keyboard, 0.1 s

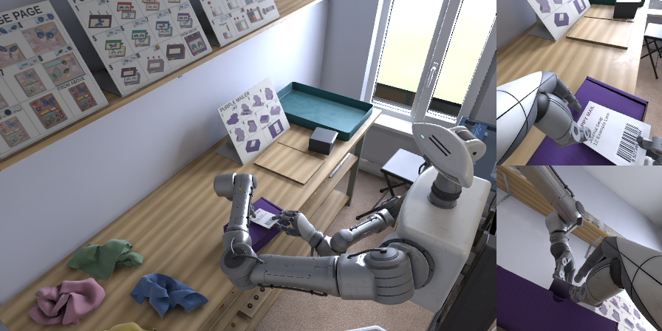R 95 1079 1018, -81 31 49, -22 -95 23, 1, tips 17 38 134, 17 64 135, 7 47 80, -11 43 71. L 7 1082 1079, 44 88 -17, 12 -25 -96, 20, tips 15 -28 135, 15 -80 136, 7 -47 80, -11 -44 71. Base. Camera 1172, -1 62 78, 100 1 0

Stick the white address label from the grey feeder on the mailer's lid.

R> x1 thumb 0 1 0 index 1 -1 0 L> d1 r6 z8 index 0 1 0
